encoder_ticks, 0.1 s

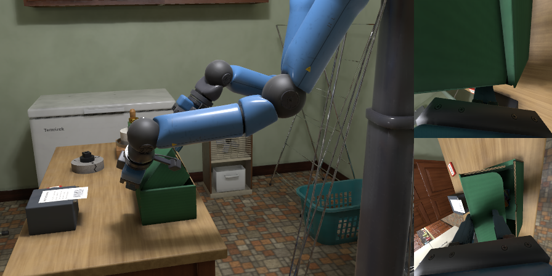R joints -38 5 103 -18 -74 -62, 514 47 1030, 60 11 -79, -78 -15 -61, 42. L joints 5 22 62 41 -74 -25, 616 122 940, 25 -61 -76, 28 79 -54, 0. Torso joints 838. Base. Camera 457 1153 1351, -4 -96 -27, -100 4 -2
1610,2107,3216,1848,1203,1337,42,2104,2300,2748,2509,1208,1766,0,838,0,0,2048

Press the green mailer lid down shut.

1603,2087,3212,1829,1247,1360,42,2104,2301,2746,2510,1208,1766,0,838,0,0,2048
